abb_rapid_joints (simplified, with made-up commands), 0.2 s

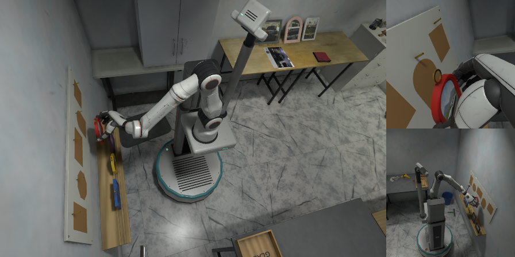R joints 84 8 129 98 -49 26, -38 -607 370, -1 -78 -62, -100 3 -2, 104, tips 21 5 177, 30 129 178, 6 131 178, -17 124 173, -39 125 156. Torso joints 558. Base. Camera 642 -406 1419, -46 25 -85, 29 95 12
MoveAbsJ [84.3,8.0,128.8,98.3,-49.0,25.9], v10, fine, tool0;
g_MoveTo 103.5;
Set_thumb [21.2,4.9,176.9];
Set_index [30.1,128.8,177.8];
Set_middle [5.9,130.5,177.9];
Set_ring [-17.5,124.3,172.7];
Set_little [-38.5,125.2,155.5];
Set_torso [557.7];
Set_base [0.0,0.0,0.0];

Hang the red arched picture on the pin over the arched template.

MoveAbsJ [89.8,7.7,126.2,96.3,-45.0,21.0], v300, fine, tool0;
g_MoveTo 88.7;
Set_thumb [23.2,31.9,176.9];
Set_index [29.1,111.7,177.9];
Set_middle [5.9,121.5,177.9];
Set_ring [-17.5,124.1,172.7];
Set_little [-39.5,126.6,155.0];
Set_base [0.0,-0.1,0.0];
